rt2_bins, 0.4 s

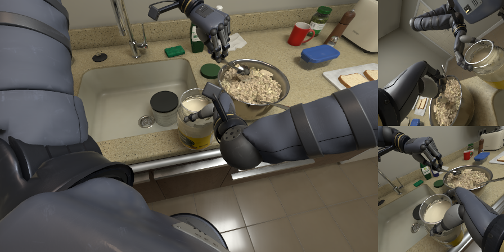R 390 189 1073, 9 78 -62, 99 -10 2, 89, tips 11 -7 124, 20 95 126, 4 99 125, -12 102 123, -27 92 108. L 532 213 1142, 9 -45 -89, 37 85 -38, 0, tips 14 -40 123, 23 -52 125, 6 -52 125, -10 -43 56, -22 -42 51. Camera 112 40 1426, 48 32 -82, 55 -83 0

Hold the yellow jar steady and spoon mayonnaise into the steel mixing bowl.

0 128 128 128 128 128 128 59 128 128 128 128 128 128 128 128 128 128 128 128 128 128 128 128 128 139 128 128 128 255 128 128 128 128 128 128 128 128 128 128 128 128 128 128 128
